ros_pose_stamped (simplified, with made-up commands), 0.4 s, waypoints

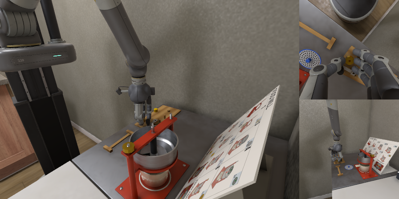R 430 315 48, -3 2 -100, -67 74 4, 23, tips 0 -23 176, 30 18 177, 0 24 179, -30 20 177. Base. Camera 943 -73 426, -69 59 -41, 67 74 -5
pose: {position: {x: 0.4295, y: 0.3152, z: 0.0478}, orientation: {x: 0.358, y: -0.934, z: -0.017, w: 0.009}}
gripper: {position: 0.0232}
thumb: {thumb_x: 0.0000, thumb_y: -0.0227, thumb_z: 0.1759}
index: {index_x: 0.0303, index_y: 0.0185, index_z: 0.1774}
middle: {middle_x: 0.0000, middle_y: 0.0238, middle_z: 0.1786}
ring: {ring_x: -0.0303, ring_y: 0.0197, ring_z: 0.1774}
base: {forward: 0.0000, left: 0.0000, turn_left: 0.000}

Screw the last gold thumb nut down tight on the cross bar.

pose: {position: {x: 0.4645, y: 0.3050, z: 0.1306}, orientation: {x: 0.411, y: -0.912, z: -0.016, w: 0.008}}
gripper: {position: 0.0078}
thumb: {thumb_x: 0.0000, thumb_y: -0.0192, thumb_z: 0.1756}
index: {index_x: 0.0303, index_y: 0.0188, index_z: 0.1776}
middle: {middle_x: 0.0000, middle_y: 0.0185, middle_z: 0.1773}
ring: {ring_x: -0.0303, ring_y: 0.0203, ring_z: 0.1781}
